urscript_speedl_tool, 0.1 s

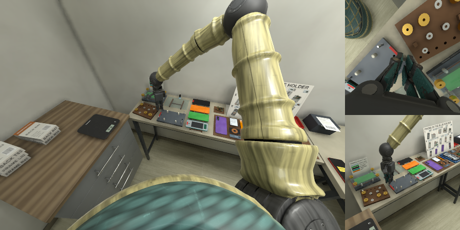R -100 586 653, -1 100 1, -25 -1 97, 10. Base. Head -19 46. Camera 665, 0 72 69, 100 0 0

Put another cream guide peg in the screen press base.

speedl(in_tool([-0.037, -0.060, 0.052, 0.00, 0.00, 0.00]), a=5)
rq_move(254)
set_base([0.000, 0.000, 0.00])
set_head([0.00, 0.00])
